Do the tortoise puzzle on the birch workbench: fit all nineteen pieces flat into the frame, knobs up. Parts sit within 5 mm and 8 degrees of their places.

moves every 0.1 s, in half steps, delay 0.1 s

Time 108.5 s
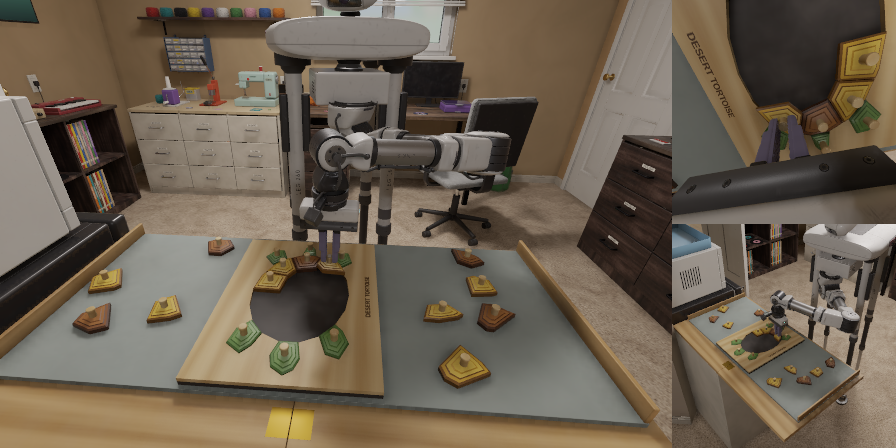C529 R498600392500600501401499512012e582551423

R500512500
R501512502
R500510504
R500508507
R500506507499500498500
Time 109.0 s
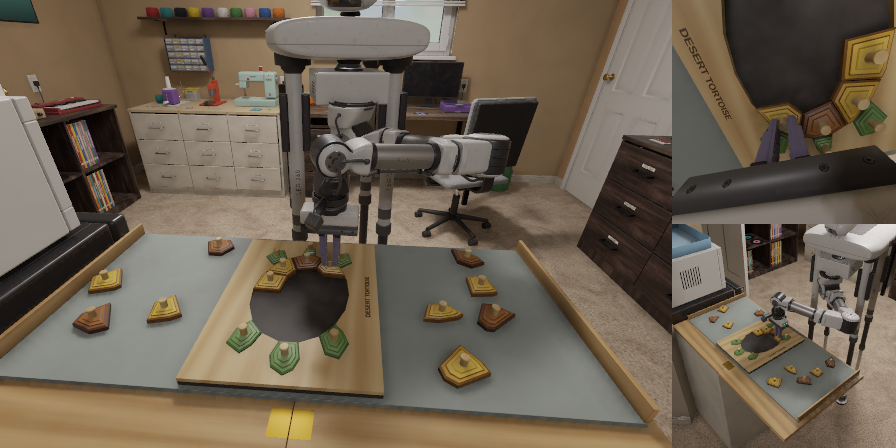C529 R498603393500600501401499512012e583552423

R499506503499500498517
hold
R500502500
hold
hold
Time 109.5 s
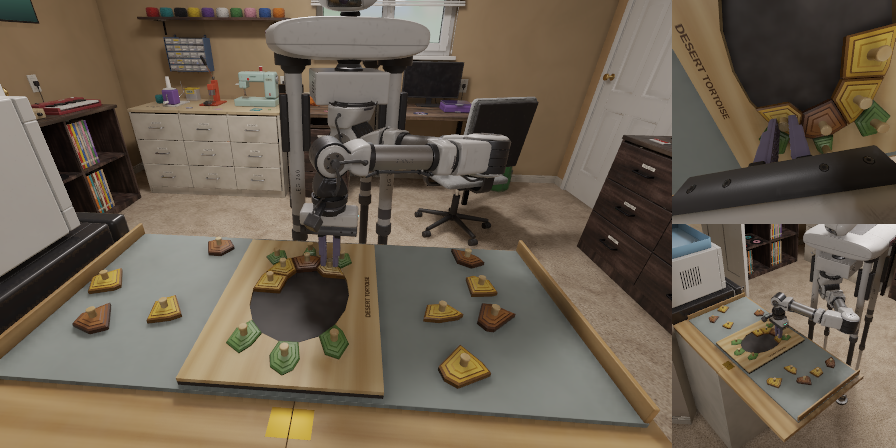C529 R498604393500600501401500512029e582552423

hold
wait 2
R500490500
R501476502
R506460501500494500500
R515452502500486500500
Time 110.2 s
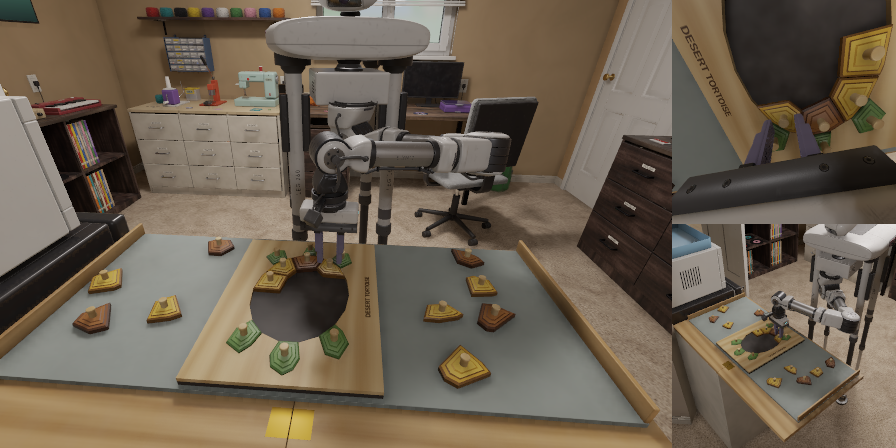C529 R498599394500600501401500511029e583550424

R537462505500470500500
R560480509500452500500
R588492515500430500500
R606498518500412500500
R619500519500402500500
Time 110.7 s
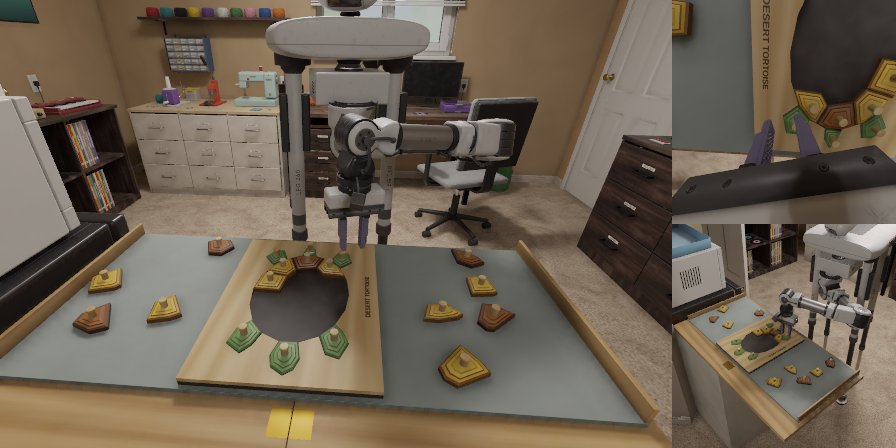C529 R515594396500600501407500462029e593546441

R623500519500398500500
R624500521500396500500
R623500522500396500500
R623500522502398499500
R624500521502398499500
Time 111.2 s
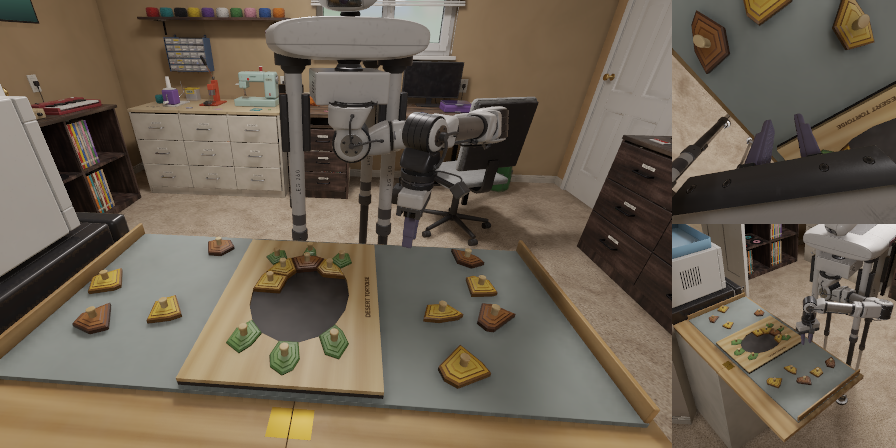C529 R547594401499600501474500403029e602544472

R622500520502400499500
R616502519500404500500
R598510516499420498500
R577516513499436498500
R548516508501460497500
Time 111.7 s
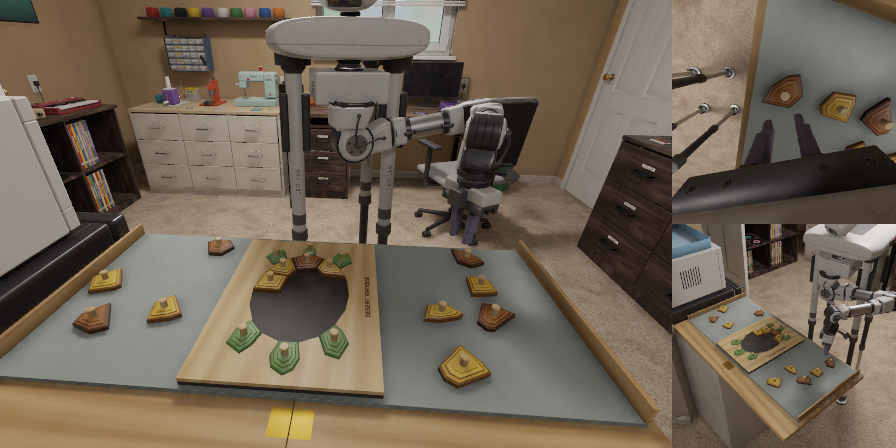C529 R573596405499600500549501413029e601543491

R525514506502478499500
R510508501500492500500
hold
hold
hold
R499508498
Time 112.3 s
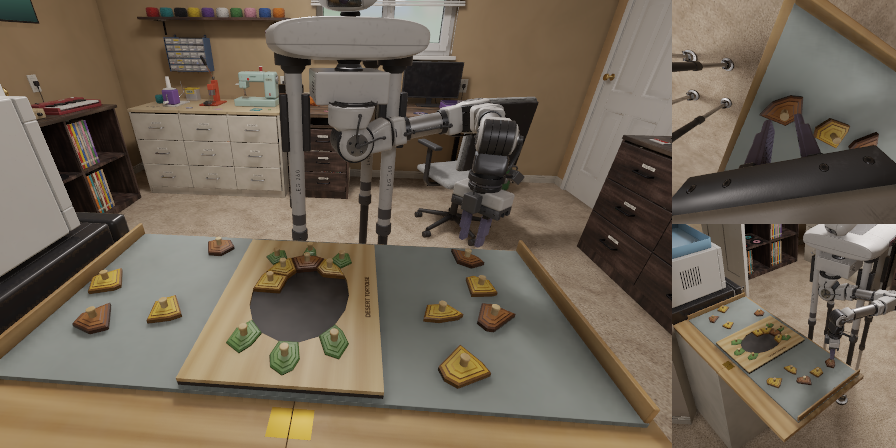C529 R577598406499600501557501418029e601544493

R499520498
R499530498
R499532498
R502528499
R500522500
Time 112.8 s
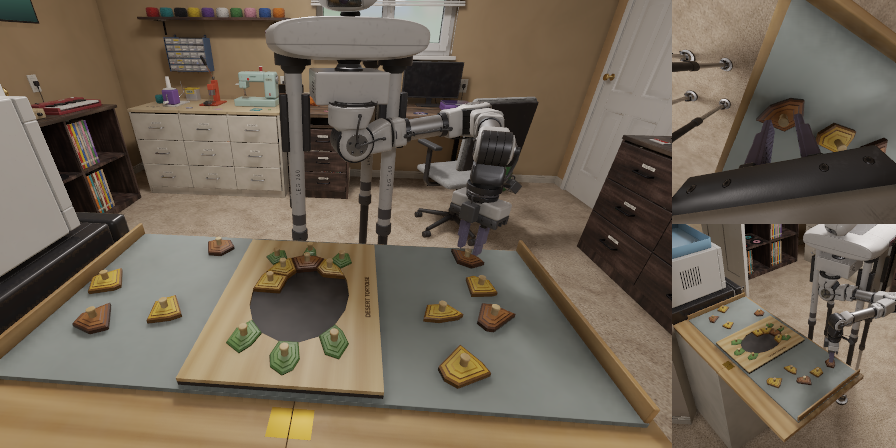C529 R577604406499600501557501418029e602547492

hold
R500504500
hold
R500500500500500500471
hold
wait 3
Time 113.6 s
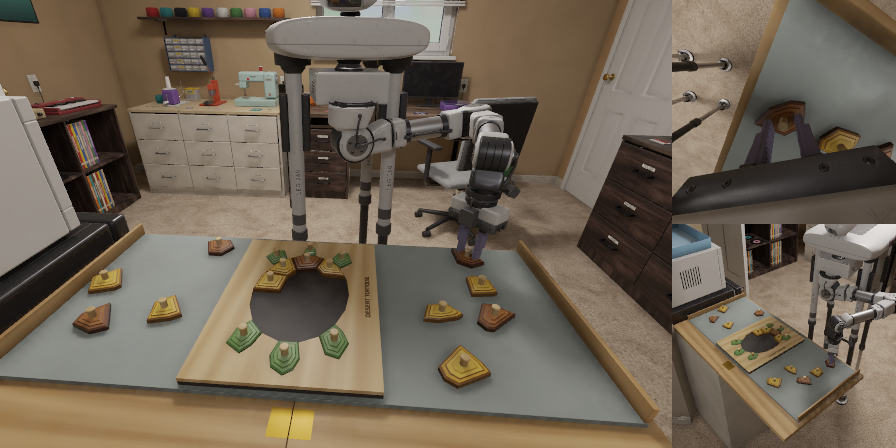C529 R577605406500600501557501418024e602547492

hold
hold
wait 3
R500490500
R500476500
R493456497500504500500
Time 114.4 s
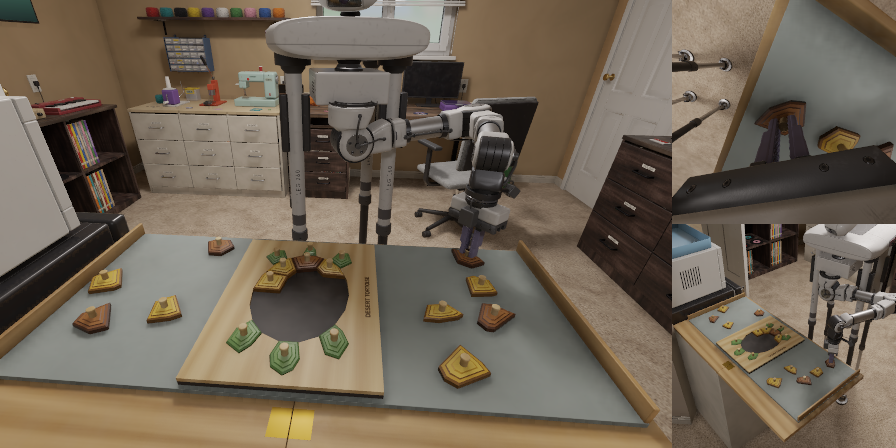C529 R577604406499600501557501418013e602546492

R486442492500510500500
R467446481500522500500
R447462469500536500500
R423482454500554500500
R407494443500568500500
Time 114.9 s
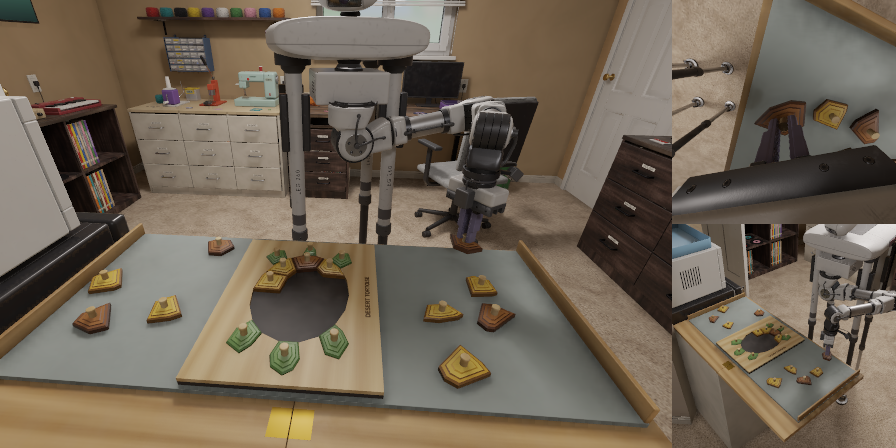C529 R569593401500600501540501408013e602541482

R395500436500576500500
R393500435500578500500
R393500435498578501500
R393500435498578501500
R393500435500576500500
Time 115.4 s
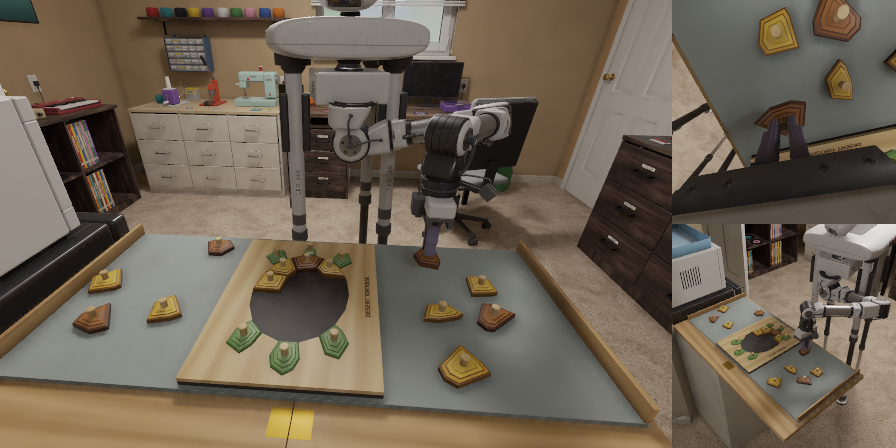C529 R542593385500600501473501404013e597542452

R390498435500578500500
R391498437500578500500
R391500437498578501500
R393500435498578501500
R393500435498578501500
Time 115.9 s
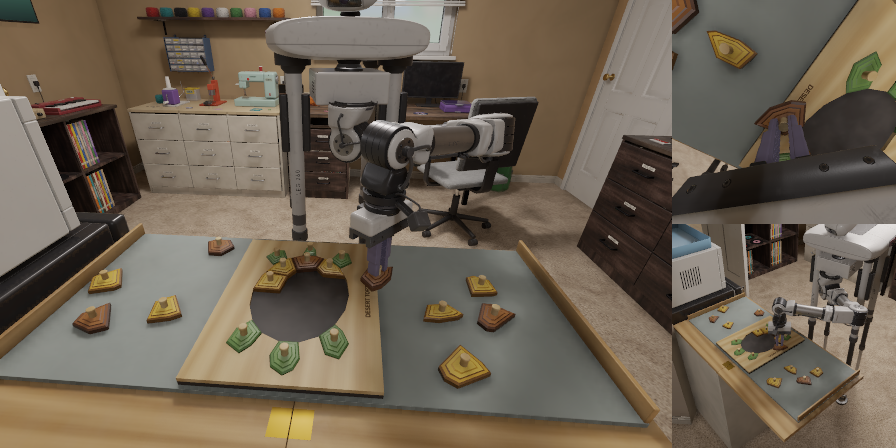C529 R514592369500600501418501443013e581543423

R393500435500578500500
R395500439500576500500
R406500446498566501500
R423500454498554501500
R448504467498538501500
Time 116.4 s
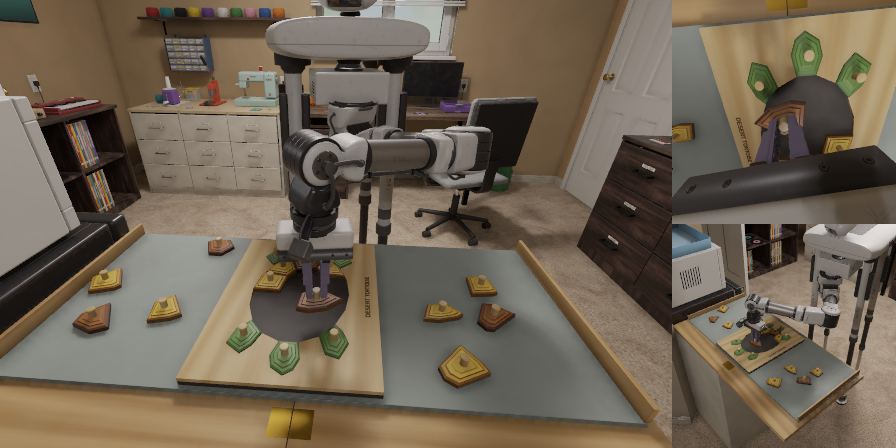C529 R488592353500600501400500504013e559545404

R468512480500524500500
R487524491500512500500
R496534498
R500532500
R502524499
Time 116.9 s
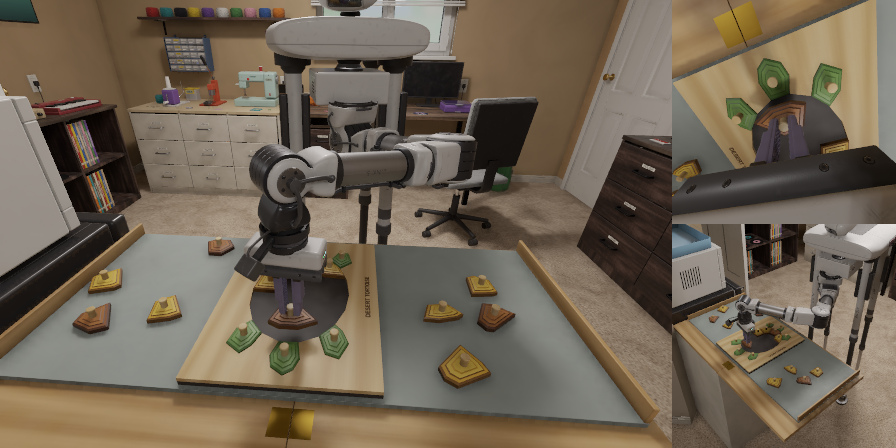C529 R482598350501600501402500520013e555548401

hold
R500504500
hold
R500500500
hold
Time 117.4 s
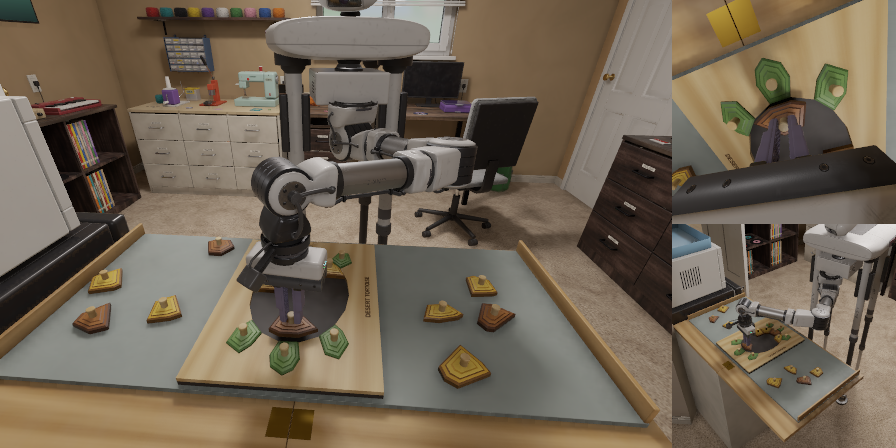C529 R482600350500600501402500519013e555549401

R500504500
R500508500
R500512500
R500512500
R499512498
R498510497
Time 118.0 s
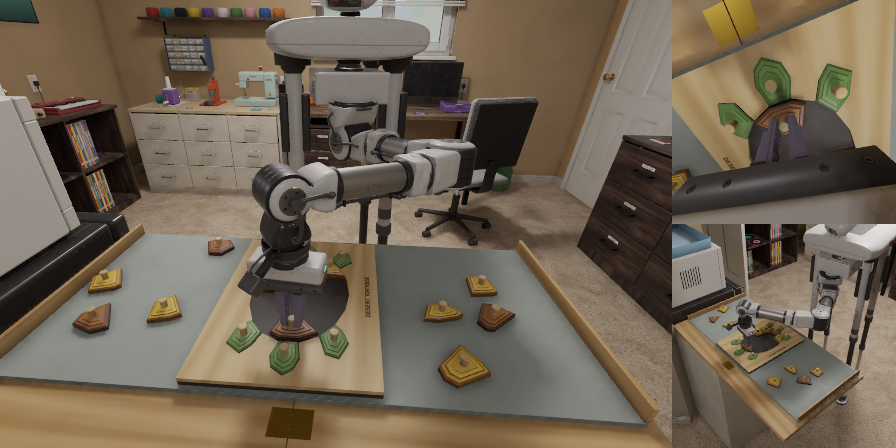C529 R482603349500600501402500519013e555550401

R498506497
R499504498498500501516
hold
R502502499
hold
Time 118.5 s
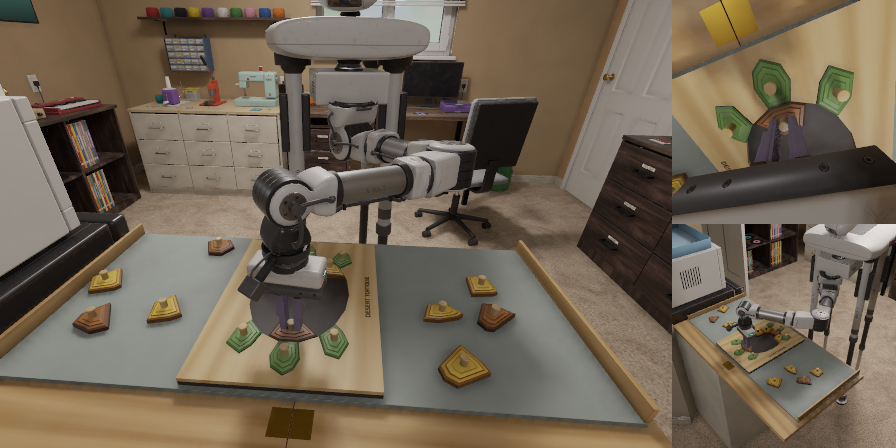C529 R482604349500600500402500519022e556551401

hold
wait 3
R498490501
R500478500
R506460501500498500500
R517452504500492500500
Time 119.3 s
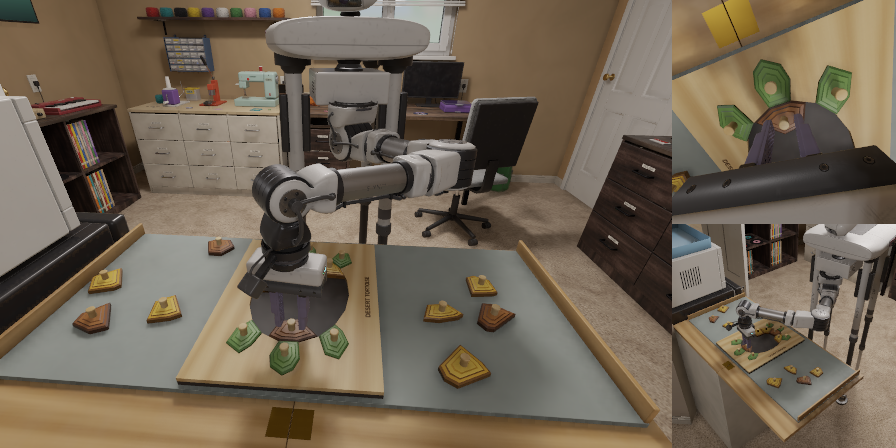C529 R482601349500600500402500519029e556549402

R538460507500482500500
R560478512500472500500
R587492518502460499500
R607498522502450499500e579504557
R619500524500444500500
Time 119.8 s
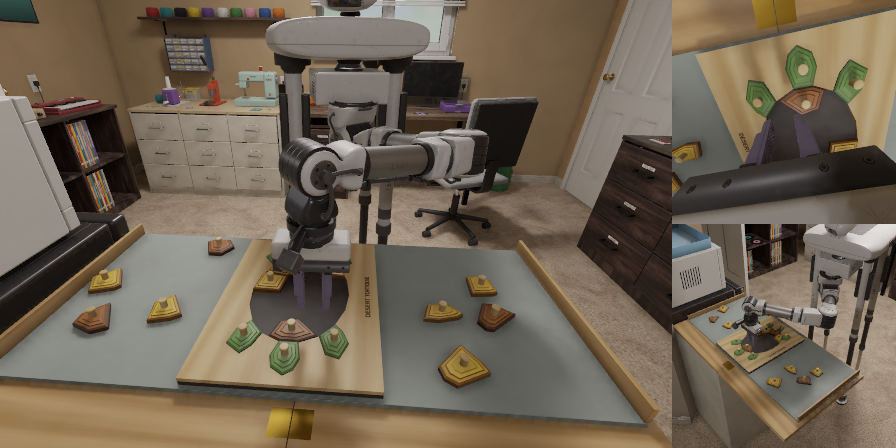C529 R497594352500600501400500496029e568546410

R624502523500442500500
R627500524500442500500
R625500525500442500500
R622502524501444502500
R617504523503446501500
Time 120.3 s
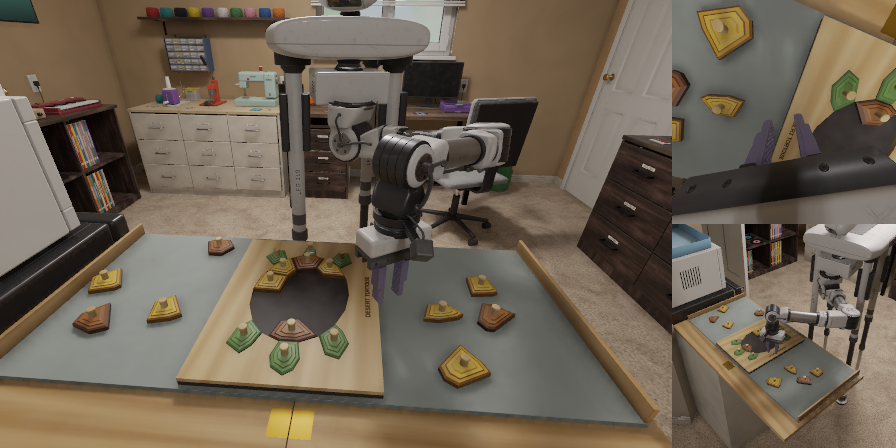C529 R528594358500600500415500447029e587546430

R600510519502454499500
R576516516502464499500
R549516509500478500500
R527512504500488500500
R511506502
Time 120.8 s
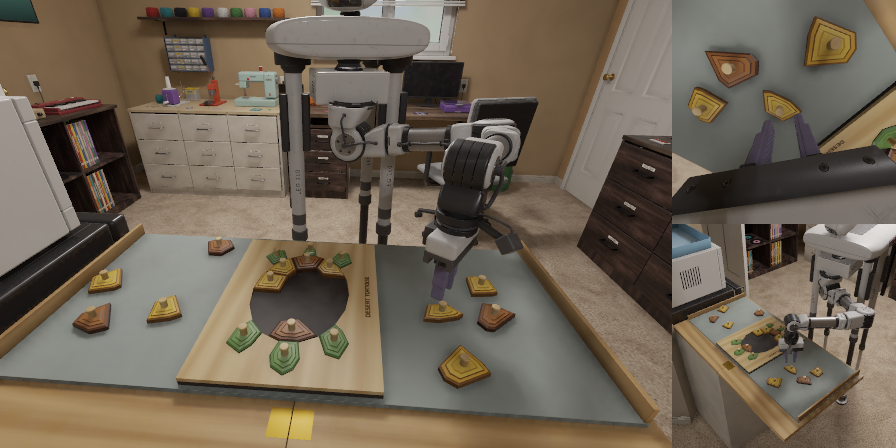C529 R549597362499600501437500423029e593547440

hold
hold
hold
R497510499
R497520499
R499530498
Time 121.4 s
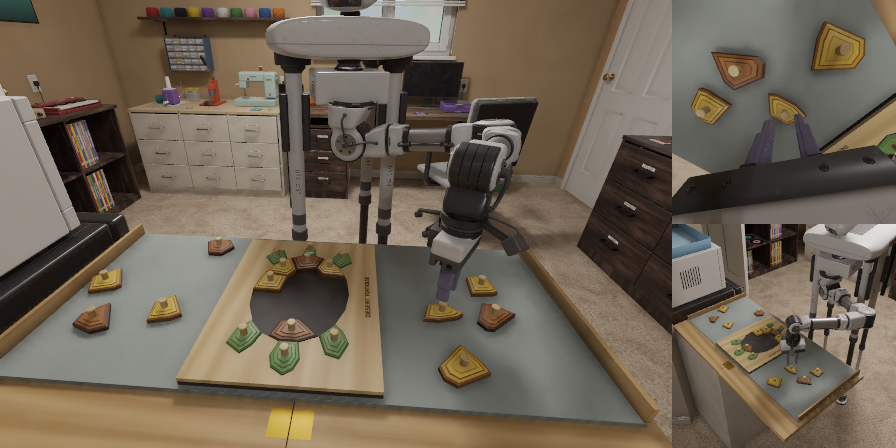C529 R549599362499600501437500422029e593548441

R499534498
R499530498
R500522500
hold
R500504500
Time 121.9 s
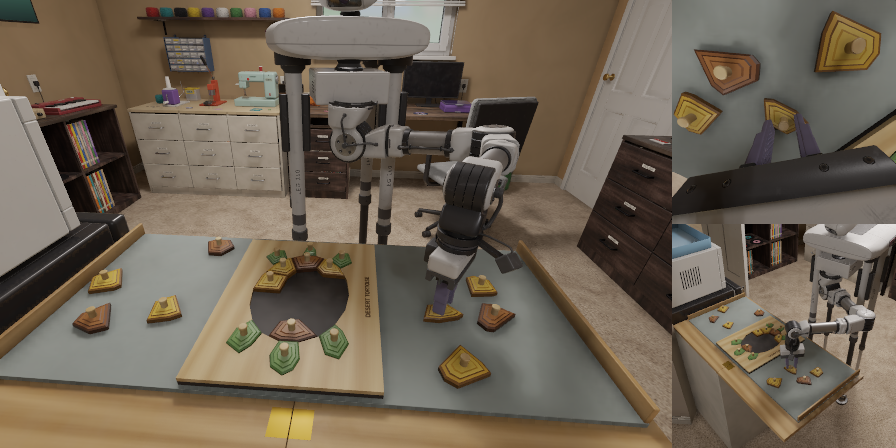C529 R549606362499600501437500422029e594552440

hold
R500500500499500498471
hold
hold
hold
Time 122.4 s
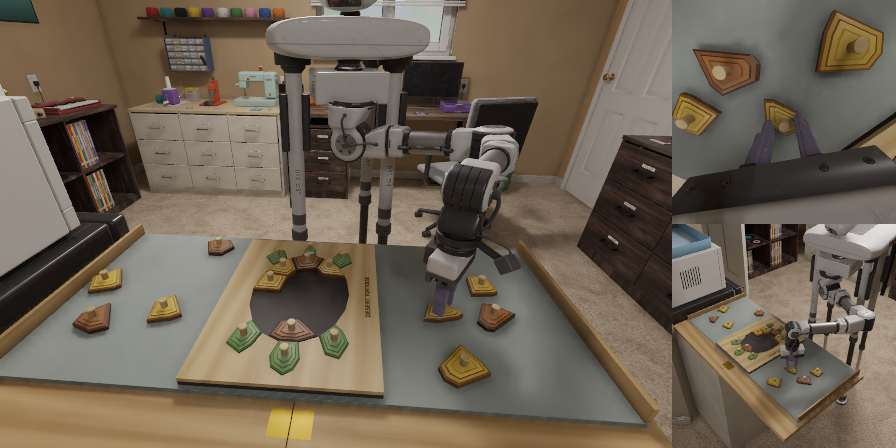C529 R549606362500600500437500422029e594551441

hold
hold
hold
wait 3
R500490500
R498476501
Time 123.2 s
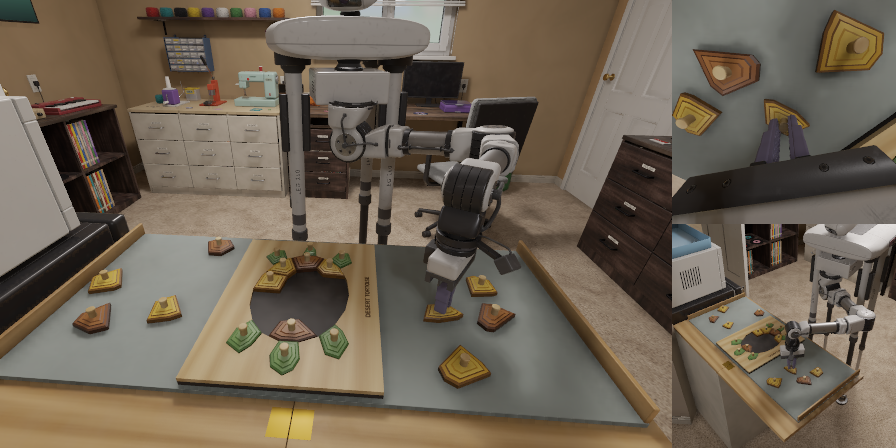C529 R549606362500600500437500422013e594551441

R493456500500502500500
R485442498500506500500
R465446496501514502500
R443460496500522500500
R416480494500534500500
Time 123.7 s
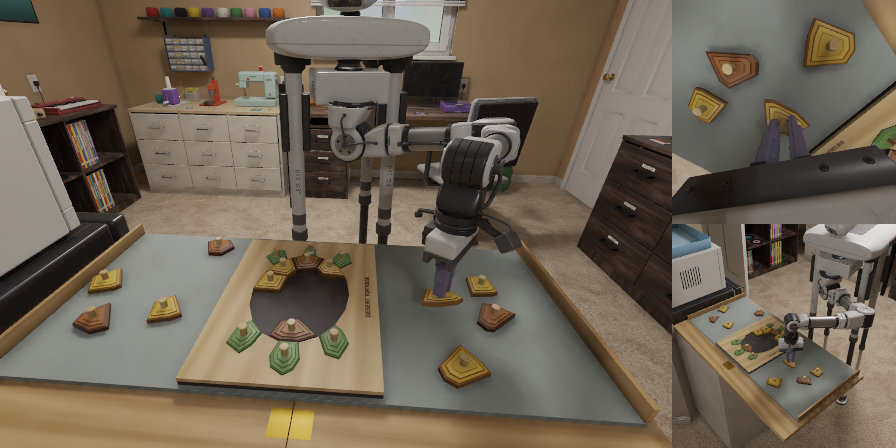C529 R544594362499600501432500426013e591545437

R396494493500542500500
R384500493500546500500
R381500492500546500500
R380500493500546500500
R381500492500548500500
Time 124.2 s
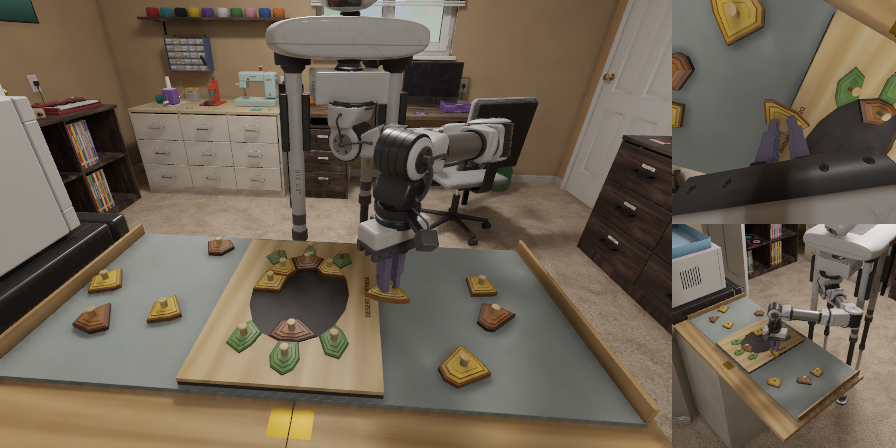C529 R517592360500600501410501456013e579544421

R381500492498548501500
R380500491498548501500
R381500492500546500500e419508435
R384500493500546500500
R397500494500540500500
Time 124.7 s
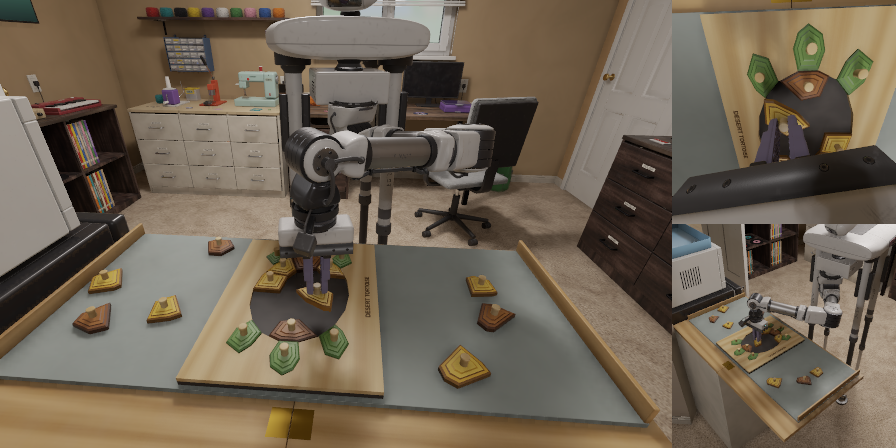C529 R486592358501600501400501497013e560545405

R416500494498534501500
R442506494498524501500
R465512496500514500500
R483524499
R496534500
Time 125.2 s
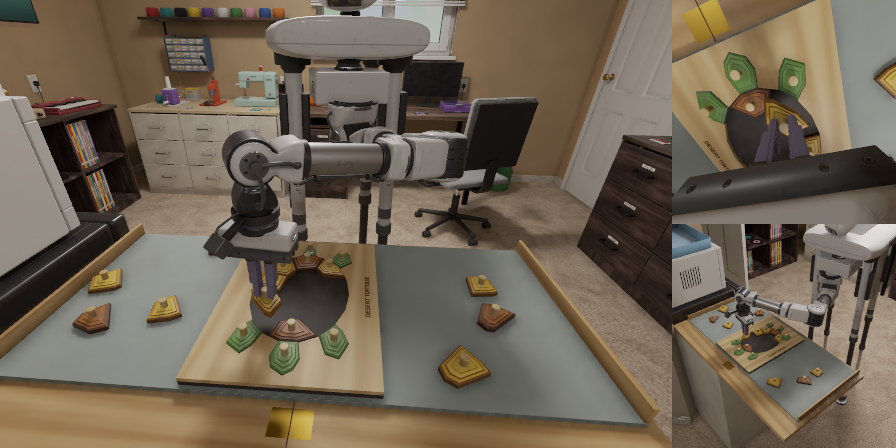C529 R470594357501600500402501520013e549546399

R500534500
R502524499
R500510500
hold
hold
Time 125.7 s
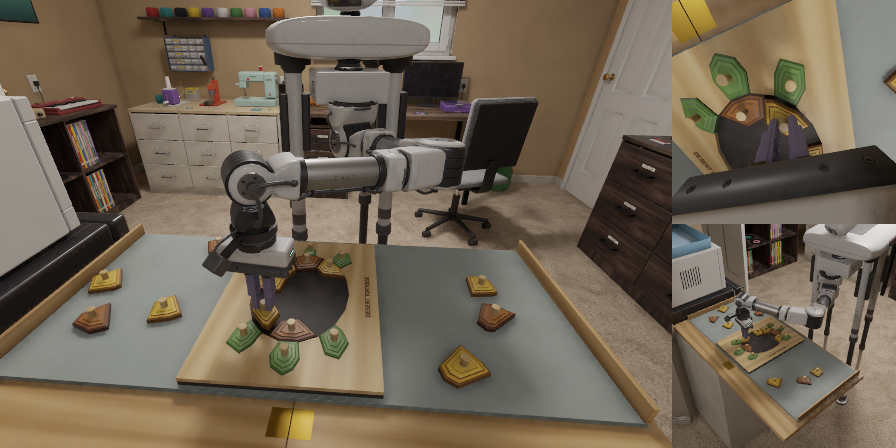C529 R470600357501600500402501520013e549548398

R500500500
R500504500
R500508500
R500512500
R500512500
R500510496
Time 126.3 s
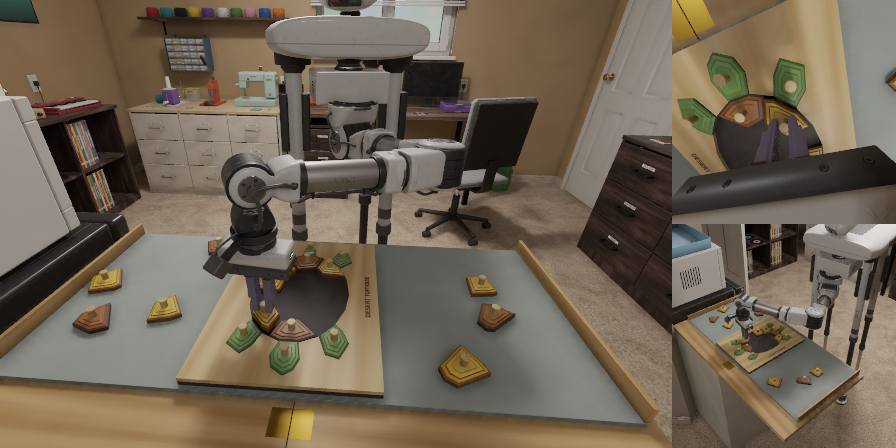C529 R470602357501600500402501520013e549549398

R500508493
R498508494
R499506498500502500516
R500504500
hold
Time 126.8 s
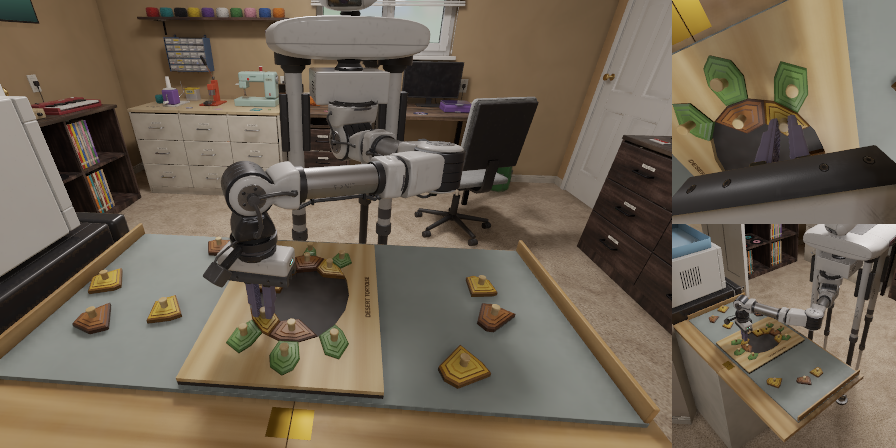C529 R470604356501600500402501521013e549550398

hold
hold
hold
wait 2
R500488500
R498476501
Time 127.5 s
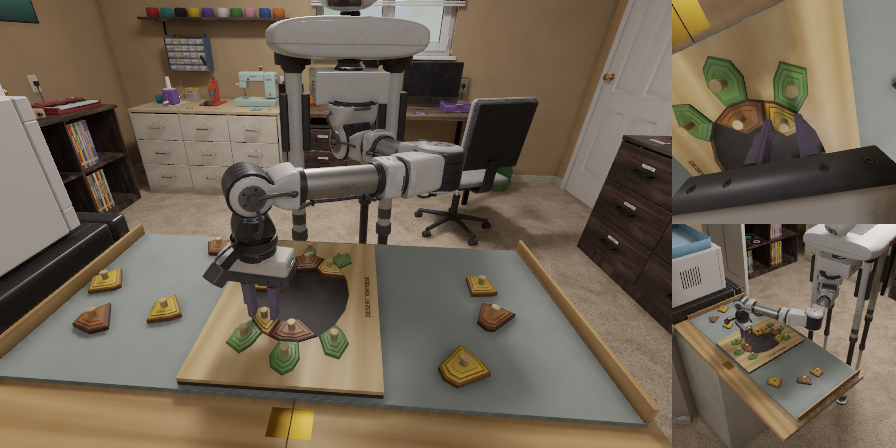C529 R470603356501600500402501521029e549550398

R494460502498498501500
R485454502
R468462506501498502500
R449478509503496501500
R425492512502492499500
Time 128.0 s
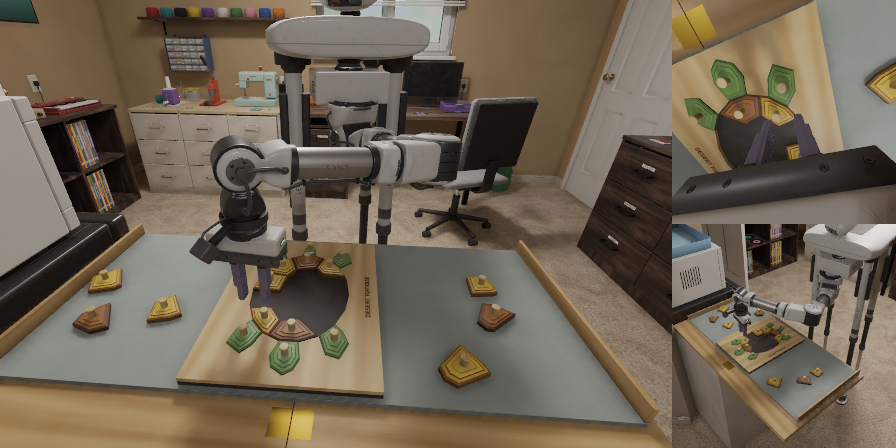C529 R463594357500600501402500519029e544546397

R406498517500492500500
R394500520500490500500
R394500520500490500500
R394500520500490500500
R400504518498492501500
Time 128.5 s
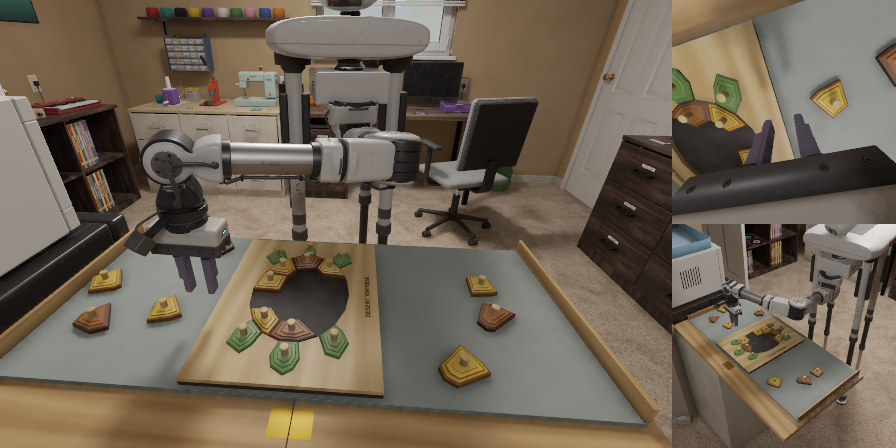C529 R438594362501600501401501510029e522544392

R414510514498492501500
R434516511500494500500
R458516508500496500500
R477514505
R491506501
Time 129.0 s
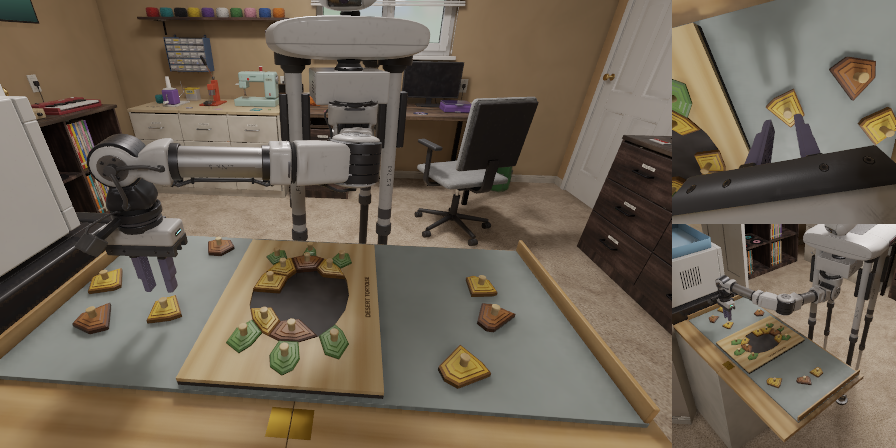C529 R423597365501600500400501506029e508545391

R497502499
hold
hold
R500510500
R500520500
R500530500
